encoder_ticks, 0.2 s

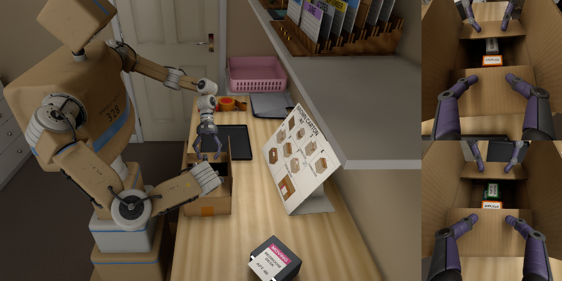R joints 52 34 -55 82 -70 4 123, 409 -109 139, -1 71 -71, 100 1 0, 50, tips 0 -34 146, 0 33 146. L joints 52 23 -55 80 -68 -4 127, 410 35 139, 0 -71 -71, -100 0 0, 50, tips 0 34 146, 0 -33 146. Torso joints 588. Base. Camera 435 -843 872, -1 80 -60, 100 0 -2
2638,2430,1426,2983,1257,2098,3447,50,0,-34,146,0,33,146,2637,2312,1423,2963,1278,2002,3497,50,0,34,146,0,-33,146,588,0,0,2048

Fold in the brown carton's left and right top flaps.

2644,2405,1400,2973,1259,2045,3456,50,0,-34,147,0,33,147,2649,2280,1393,2933,1275,1961,3502,51,0,33,146,0,-34,147,588,0,0,2048
